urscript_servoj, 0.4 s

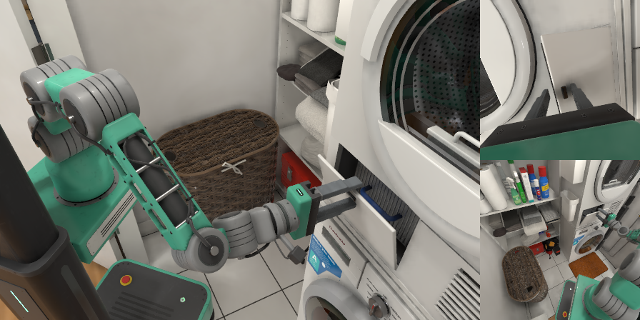R joints 113 28 39 73 -73 -17 -138, 130 -643 1056, 69 -72 -3, -2 2 -100, 50. Torso joints 531. Camera -444 -620 1618, 70 27 -66, 34 -94 -2
servoj([1.9654, 0.4933, 0.6784, 1.2827, -1.2749, -0.2984, -2.4048])
rq_move(139)
set_torso([0.531])

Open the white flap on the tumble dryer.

servoj([2.0324, 0.2724, 0.7067, 1.4961, -1.0981, -0.1465, -2.3844])
